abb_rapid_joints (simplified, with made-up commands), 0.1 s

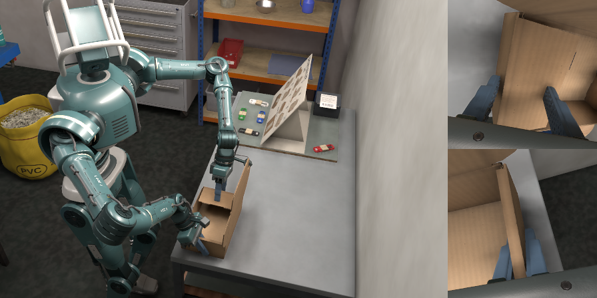R joints 84 44 -124 116 30 -60 101, 448 -198 22, 52 -4 -86, -5 -100 2, 9. L joints 89 24 -112 95 95 -50 64, 443 12 77, -1 -32 -95, -6 -94 32, 56. Torso joints 484. Base. Camera 673 -1051 1174, -16 76 -63, 97 23 3
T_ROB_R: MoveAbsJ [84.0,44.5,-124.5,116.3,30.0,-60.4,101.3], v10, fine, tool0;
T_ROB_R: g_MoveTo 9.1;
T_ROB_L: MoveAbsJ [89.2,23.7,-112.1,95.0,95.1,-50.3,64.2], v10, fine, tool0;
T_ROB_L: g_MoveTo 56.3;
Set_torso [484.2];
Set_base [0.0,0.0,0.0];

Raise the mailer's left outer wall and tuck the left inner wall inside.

T_ROB_R: MoveAbsJ [82.1,43.6,-125.0,115.6,26.2,-61.5,103.4], v80, fine, tool0;
T_ROB_R: g_MoveTo 0.0;
T_ROB_L: MoveAbsJ [91.1,19.6,-114.3,94.3,91.7,-53.5,69.4], v200, fine, tool0;
T_ROB_L: g_MoveTo 53.3;
Set_torso [483.2];
Set_base [0.0,0.1,0.0];
